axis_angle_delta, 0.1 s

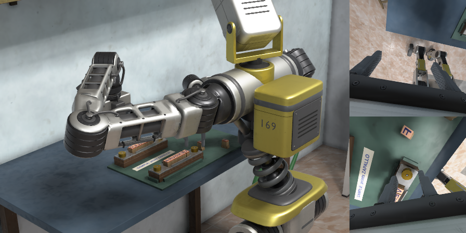R 393 -159 72, 0 0 -100, -77 -64 0, 45. L 287 295 272, 0 0 -100, 0 -100 0, 110. Base. Camera -811 1214 895, 64 -68 -37, -74 -68 -3

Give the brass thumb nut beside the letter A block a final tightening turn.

right position: 0.1 -0.4 4.5; rotation: -0.27 -0.92 -0.29 0.1
left position: 0.0 0.0 0.0
base: 0.0 0.0 0.0
